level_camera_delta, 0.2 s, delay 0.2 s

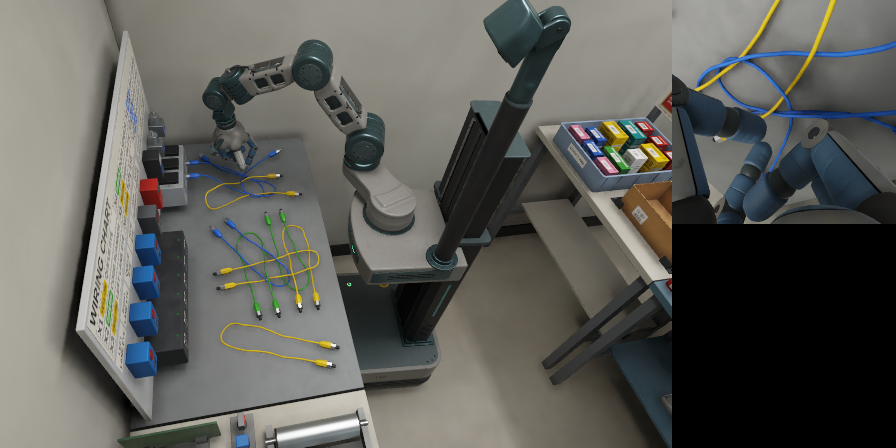R -214 1018 1062, 14 99 1, -43 5 90, 43, tips 0 -31 128, -24 0 98, 0 31 157, -30 0 157. Base. Camera 1916, 7 77 63, 100 -10 0

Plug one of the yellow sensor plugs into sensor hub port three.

R531508507520568483500t500500500i500500500m500500500r500500500 B500500500
